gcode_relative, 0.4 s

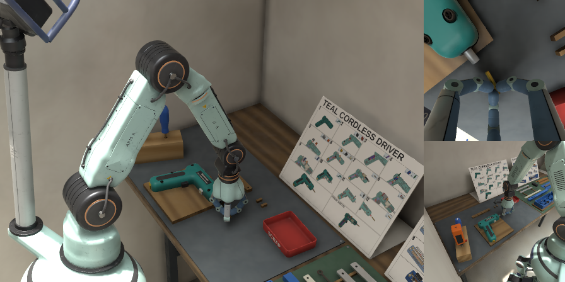R 339 -144 13, 0 0 -100, 8 -100 0, 5, tips 0 -10 132, 10 6 132, -9 3 131. Base. Camera -714 -932 1263, 63 50 -59, 63 -78 0

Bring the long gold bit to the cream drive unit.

G91 G1 X5.5 Y7.1 Z5.4 A0.0 B0.0 C5.8 S0.0
